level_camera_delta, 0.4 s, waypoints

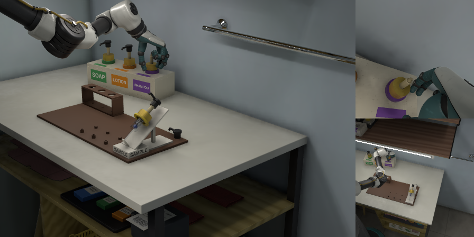R -87 550 1978, 0 100 0, 85 0 52, 42, tips 15 18 124, 23 73 125, 6 76 125, -10 40 66, -22 39 59. Base. Camera 1469, 0 35 94, 100 0 0

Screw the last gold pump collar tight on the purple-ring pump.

R533501532500499500501t500500500i500503501m500499500r500501500l500500499 B500500500
